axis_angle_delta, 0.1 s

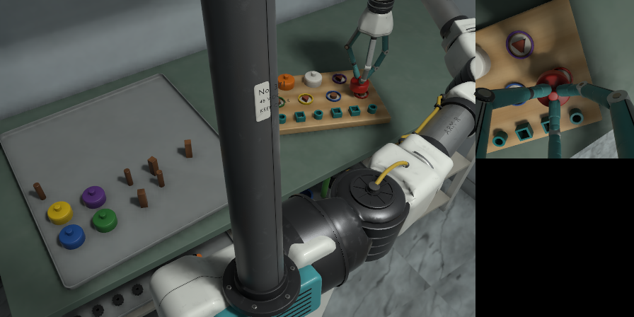R 527 -643 83, 0 1 -100, -94 -34 0, 8, tips 0 -12 199, 8 4 199, -10 6 199. Base. Camera -164 134 836, 59 -33 -74, -49 -87 0

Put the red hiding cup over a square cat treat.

position: -0.2 -1.0 -1.1; rotation: -0.98 -0.19 0.01 0.4; gripper: 0.0; thumb: 0.0 0.9 -0.3; index: -1.2 -0.6 -0.5; middle: 1.1 -0.7 -0.5
base: 0.0 0.0 0.0
